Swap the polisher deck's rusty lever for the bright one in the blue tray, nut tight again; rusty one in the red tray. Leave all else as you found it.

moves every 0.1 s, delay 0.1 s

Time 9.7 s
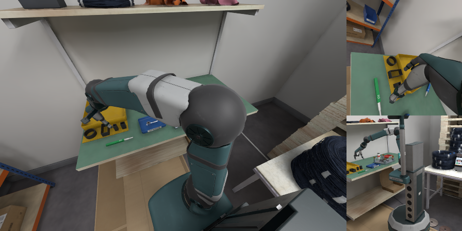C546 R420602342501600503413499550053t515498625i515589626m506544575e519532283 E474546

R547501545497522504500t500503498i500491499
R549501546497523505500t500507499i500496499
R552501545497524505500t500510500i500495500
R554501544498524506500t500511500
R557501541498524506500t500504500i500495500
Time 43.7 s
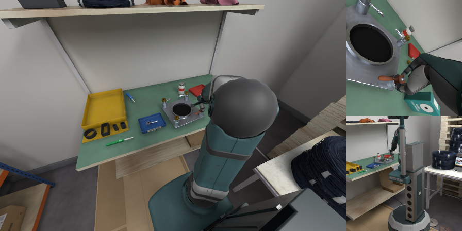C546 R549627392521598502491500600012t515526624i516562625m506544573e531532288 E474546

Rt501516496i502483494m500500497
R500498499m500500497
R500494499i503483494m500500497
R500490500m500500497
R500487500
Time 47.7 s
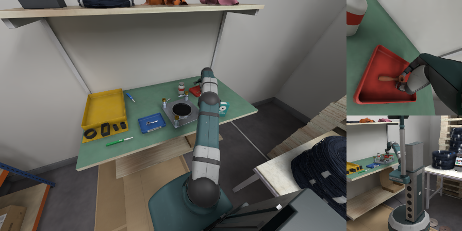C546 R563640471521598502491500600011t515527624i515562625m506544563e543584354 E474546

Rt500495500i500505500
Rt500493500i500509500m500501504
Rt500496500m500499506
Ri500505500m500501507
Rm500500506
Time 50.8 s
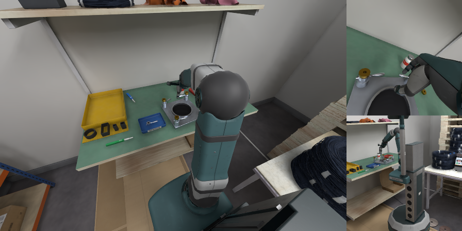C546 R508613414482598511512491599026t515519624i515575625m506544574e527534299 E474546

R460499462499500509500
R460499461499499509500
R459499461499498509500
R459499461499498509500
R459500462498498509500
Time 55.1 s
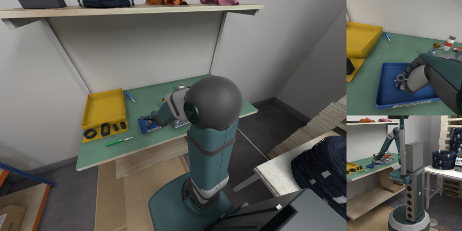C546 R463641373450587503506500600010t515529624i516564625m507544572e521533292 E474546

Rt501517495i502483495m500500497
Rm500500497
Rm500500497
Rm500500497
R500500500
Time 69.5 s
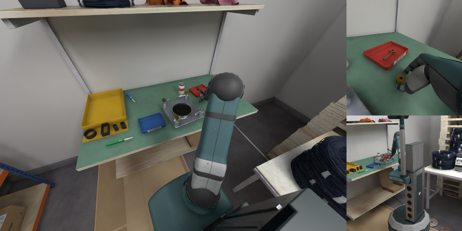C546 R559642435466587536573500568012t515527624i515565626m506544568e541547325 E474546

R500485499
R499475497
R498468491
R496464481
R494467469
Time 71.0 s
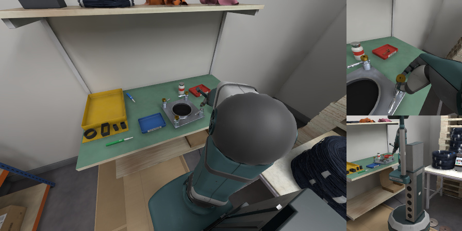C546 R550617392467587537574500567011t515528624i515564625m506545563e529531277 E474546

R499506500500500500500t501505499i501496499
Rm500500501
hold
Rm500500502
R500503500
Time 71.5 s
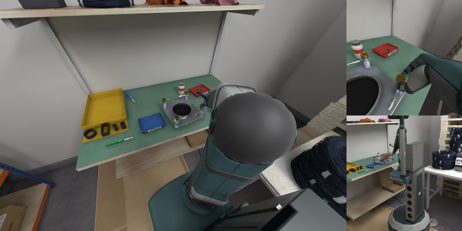C546 R550619392467587537574500567012t516528624i516565625m506545564e529531277 E474546

R501505499
R501507499
R500508500
R500507500
R500506500
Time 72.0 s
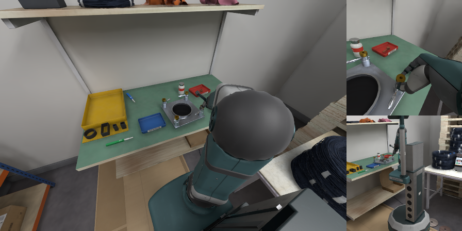C546 R550621391467587537574500567012t516527624i516565625m506545565e530531278 E474546

R500504500
R500503500
hold
Rt501506499i500493499
Rt501505499i500495499
hold
Rt501506498i501493498
Rt501508498i501492498m500500499
Rt501509498i501491498
Rt501505499i501496499
Rt500500501i500501500m500500501
Rt500497500i500503500m500500501
Rt500496500i500504500
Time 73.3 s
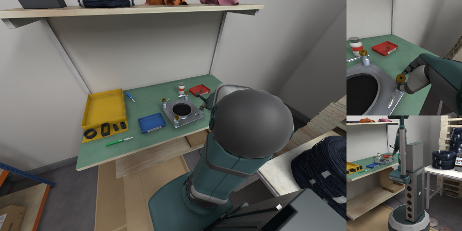C546 R550622391467587537574500567013t516527624i515566625m507545564e530531279 E474546

hold
Ri500503500m500500501
Ri500502500m500499505
Rt500499500m500500506
R500501501499498498500t500491500i500510500m500500506
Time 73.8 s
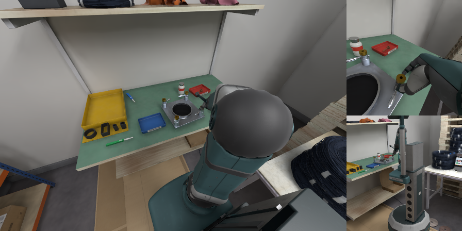C546 R550623391467587537574500567018t516523624i515570625m507544568e530531279 E474546

R499500501496493494500i500509500m500500505
R499499502493487489500
R498499503491481485500
R497499504490478483500
R497500503489476482500
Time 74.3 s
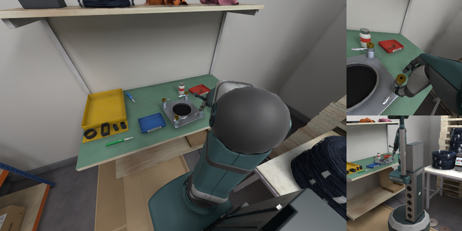C546 R550622392477595522558496581031t516515624i515579625m507544574e530531281 E474546

R496500502489476483500
R496500502490476484500
R496499499492480487500
R496499493496489493500
R497500491
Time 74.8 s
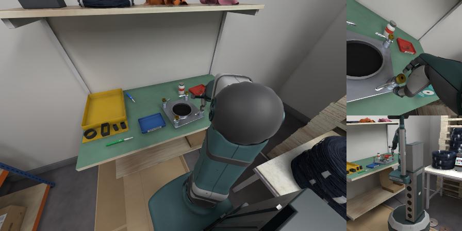C546 R549622391500600500521500598032t516515624i515579625m507544574e531532284 E474546

hold
R499501499499500500500
hold
hold
hold
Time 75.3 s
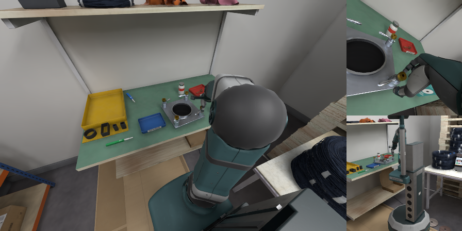C546 R549621389500600500520500598032t516515624i515579625m507544574e530531282 E474546

R499502495
R499502489
R503501489500501500500
R508501491500503500500
R509501490500503500500i500491500
R506501488500502500500i500490500
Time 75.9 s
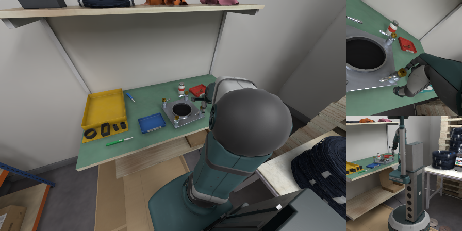C546 R550621386500600500522500598035t516515624i515586625m507544574e530531279 E474546

R502501489i500489500
R497502490i501490499
R493502492500499500500t499500500i501492499
R489501494500498500500
R486501498500496500500i501497500
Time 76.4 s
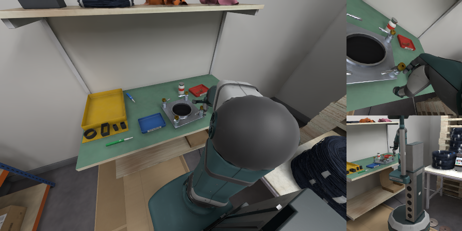C546 R550622381500600500524500597031t516514624i514576625m507544574e529531275 E474546

R485501502499496500500i501500501
R488502506499496500500i500503501
R490502509500497500500i500506501
R493502511i500506500
R497501511i500508500
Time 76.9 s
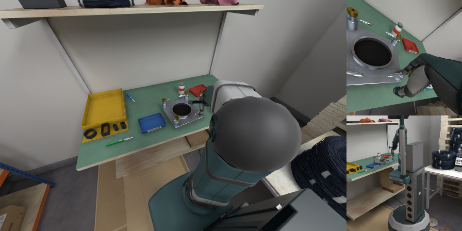C546 R545622382500600500518500598029t515514624i515573625m507544574e529531275 E474546

R502501510i500509500
R507501509500501500500i499509501
R512501506500503500500i499508500
R515501502500504500500i497508500
R517502497500504500500i497505500
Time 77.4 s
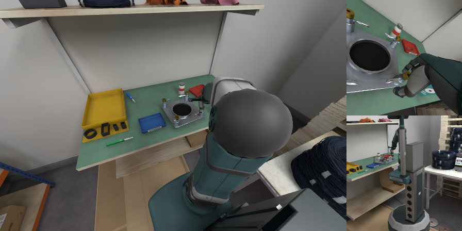C546 R546621386500600500518500598032t515514624i518580626m507544574e530531279 E474546

R516502494500504500500i497499500
R512501491500504500500i498494500
R509501489i498491500
R503501489i500491500
R498501490i501492500
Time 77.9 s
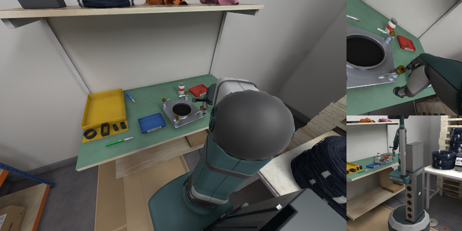C546 R551622384500600500524500597035t515514624i513585625m507544574e529531278 E474546

R494501492500499500500
R490502495500497500500i501496500
R486502499500496500500i502497500
R485502502500496500500
R486502506500496500500
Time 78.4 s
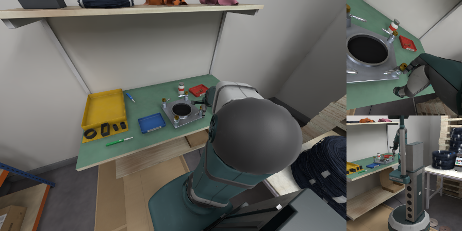C546 R548622380500600500521500598030t515514624i514575625m507544574e528531274 E474546

R488502509i501504501
R493502511499498500500i501506501
R498502512i501507501
R502502511500500500500i500508500
R507502509500502500500i499508500
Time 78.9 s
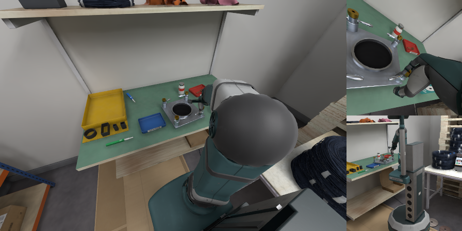C546 R544622384500600500517500599029t515514624i517574625m507544574e529531277 E474546

R511501506500503500500i498508500
R514501503500503500500i498507500
R517501498500504500500i498505500
R517501494500504500500i497499499
R512501491500504500500i497495500
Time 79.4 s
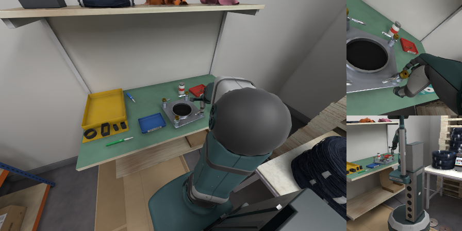C546 R548622386500600500520500598036t515515624i517588626m507544574e530531280 E474546

R508502489i497492500
R504502489i498490500
R499501490i500490500
R494501492500499500500i501493500
R489501494500498500500i501494500
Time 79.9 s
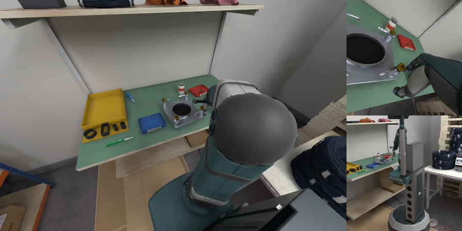C546 R551622382500600500524500597033t515514624i513581625m507544574e529531276 E474546

R486501499500496500500i502497500
R485502503500496500500
R487502507500496500500i502502500
R489502509500497500500i501504500
R493502511i501506500
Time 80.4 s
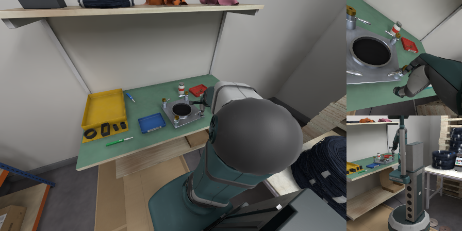C546 R546622381500600500519500598029t515514624i515573625m507544574e529531274 E474546

R497502511i500507501
R502502511i500509501
R507502509500501500500i499509501
R511502506500502500500i499509500
R514501503500503500500i498509500
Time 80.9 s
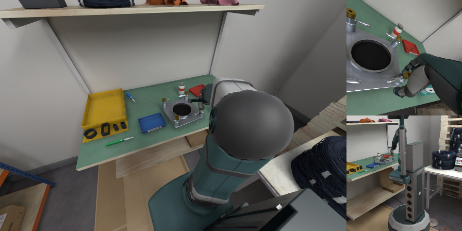C546 R545622386500600500518500598030t515514624i517576625m507544574e530531279 E474546

hold
R508501499
Ri497497500
Ri497494500
Ri497492500
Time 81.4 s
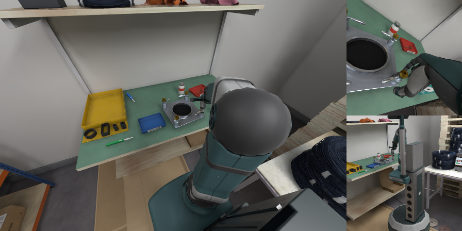C546 R548622386500600500520500598036t515514624i516588625m507544574e530531280 E474546

Ri498491500
Ri499490500
Ri500489500
Ri501488500
Ri502487499
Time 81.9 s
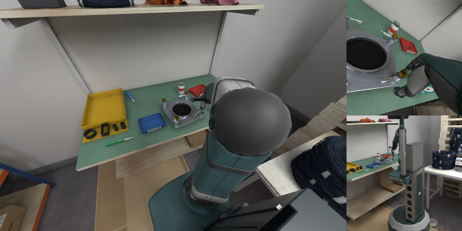C546 R548622387500600500520500598035t515514624i513586625m507544574e530531280 E474546

Ri502486499
Ri502485499
Ri502484499
Ri502484499
Ri502483499
R503502496499501500500i502482498
R507502493499503501500i502481498
R509501490500503501500i502481498
R507501487500502500500i502480498
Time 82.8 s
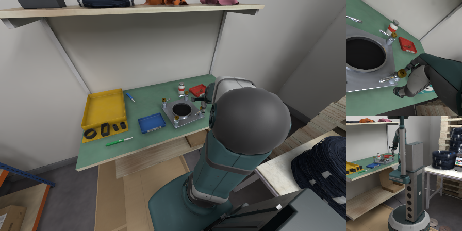C546 R550622386500600500522500598034t515514624i515583625m507544574e530531280 E474546

R501501487500501500500
R497502489
R494502492500499500500i500503501
R491502494499498500500i499512502
R488501498500497500500i499514502
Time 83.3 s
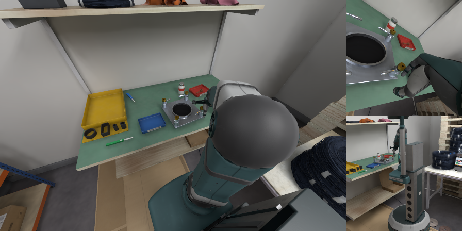C546 R551622381500600500524500597025t515514624i516564624m507544574e529531275 E474546

R487501501500496500500i499510501
R487501505500496500500i499508500
R488502509499497500500i500508500
R492502511500498500500i500509500
R496502512500499500500i500510500
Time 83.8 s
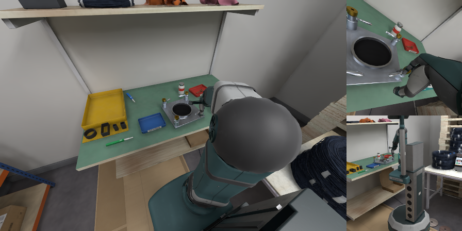C546 R545622382500600500518500598029t515514624i515574625m507544574e529531275 E474546

R501502511i499510500
R506502510500501500500i499510500
R511501507500502500500
R514501503500504500500i498506500
R517501496500505500500i498502500
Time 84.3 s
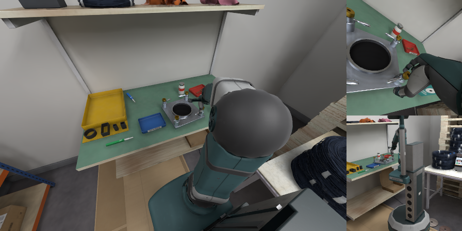C546 R545622386500600500518500598034t515514624i516584625m507544574e530531279 E474546

R518501489500505500500i498497500
R514501485500504500500i498493500
R509502485500503500500i499490501
R502502488i500489501
R497502493500500500500i501494500
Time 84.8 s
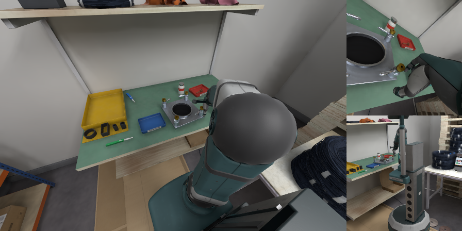C546 R551622382500600500524500597035t515514624i514584625m507544574e529531276 E474546

R492501498500498500500i501498500
R489501503499497500500
R487501507499496500500
R485502512500495500500i502503500
R485502516500495500500i502508500
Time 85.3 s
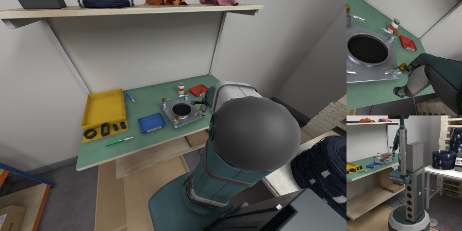C546 R548622381500600500521500598029t515514624i514573625m507544574e528531275 E474546

R488503518500496500500i501513501
R494503517i500516501
R500502513i499515501
R504501507500501500500i499505500
R508501502500502500500i499497500
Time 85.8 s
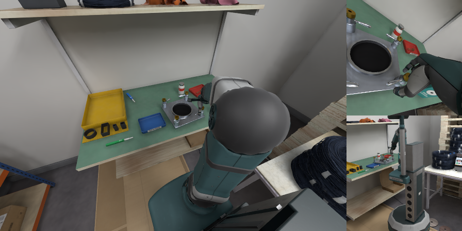C546 R544623387500600500516500599034t515514624i516583625m507544574e530531281 E474546

R512501497500503500500i499495500
R514501493500504500500
R514501488500504500500i500497500
R513502484500504500500i500494500
R509502482500503500500i500491500
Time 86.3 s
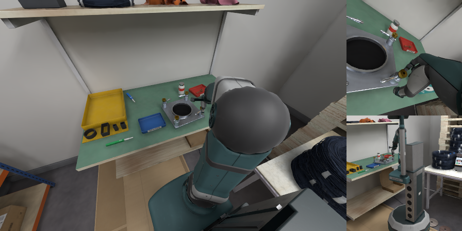C546 R549622386500600500522500598036t515514624i515586625m507544574e530531280 E474546

R504502483500502500500i501489500
R498501487i501490499
R495501493500499500500i500496500
R491501499500497500500i500502500
R488502504499496500500
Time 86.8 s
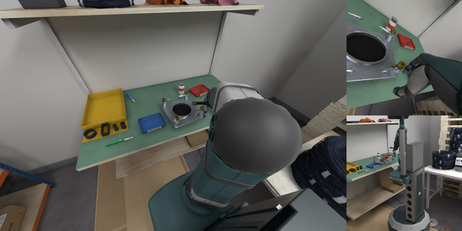C546 R551623379500600501524500597030t515514624i515575625m507544574e528531274 E474546

R486501509499496500500i500503500
R486502514500496500500i500505500
R488502518500496500500i500508501
R492502520500497500500i500513501
R498503518i499515501
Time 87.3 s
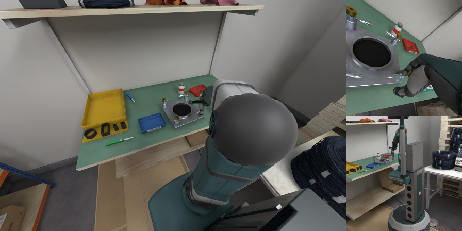C546 R545622384500600500518500598027t515514624i516569624m507544574e529531277 E474546

R502502514i499514501
R506501507500502500500i499504500
R509501501500503500500i500497500
R512501495500503500500i500495500
R513501491500504500500i500496500
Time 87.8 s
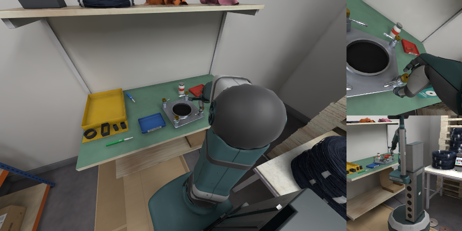C546 R546623389500600500518500598034t515514624i515584625m507544574e530531283 E474546

R511501495
R508502503500502500500i500495500
R505502506i500493500
hold
R501500501i500499500
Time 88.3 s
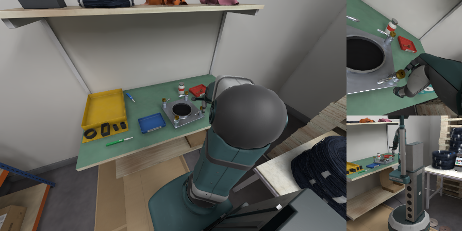C546 R550623388500600500522500597032t515514624i515579626m507544574e531531283 E474546

R501500500i500501500
hold
hold
R499501501500494496500t500502500i500497500
R497501502500489492500t500505500i500495500
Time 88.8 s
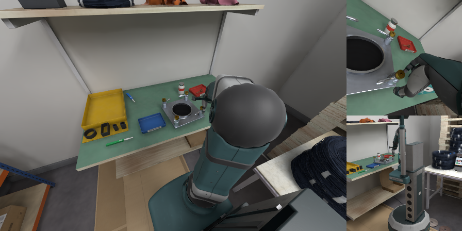C546 R551623389500600500522500598032t515514624i515579625m507544574e531531283 E474546

R496502503501483488500i500495500
R496502504501479485500t500504500i500495500
R495502504500477483500t500504500i501500500
R494503504500477483500i501496499
R495503504501481486500t501507499i501491498m500500498
